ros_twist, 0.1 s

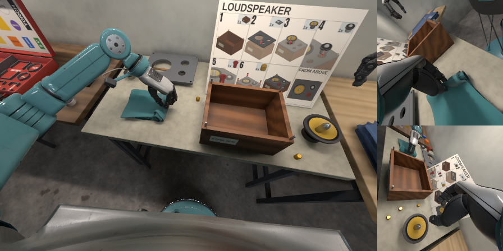R 442 -371 223, 0 0 -100, 78 63 0, 42, tips 15 18 124, 21 75 125, 4 75 125. L 510 116 40, 0 0 -100, 10 99 0, 5, tips 13 -33 125, 22 -51 125, 4 -54 125. Base. Camera 199 5 424, 51 4 -86, 8 -100 0

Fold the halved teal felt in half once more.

right_twist: {linear: {x: 0.000, y: 0.000, z: 0.000}, angular: {x: 0.00, y: 0.00, z: 0.00}}
right_gripper: {position: 0.042}
right_thumb: {thumb_x: 0.000, thumb_y: 0.000, thumb_z: 0.000}
right_index: {index_x: 0.000, index_y: 0.000, index_z: 0.000}
right_middle: {middle_x: 0.000, middle_y: 0.000, middle_z: 0.000}
left_twist: {linear: {x: -0.006, y: -0.018, z: -0.015}, angular: {x: 0.00, y: 0.00, z: 0.00}}
left_gripper: {position: 0.000}
left_thumb: {thumb_x: 0.000, thumb_y: 0.000, thumb_z: 0.000}
left_index: {index_x: 0.000, index_y: 0.000, index_z: 0.000}
left_middle: {middle_x: 0.000, middle_y: 0.000, middle_z: 0.000}
cmd_vel: {linear: {x: 0.000, y: 0.000}, angular: {z: 0.00}}
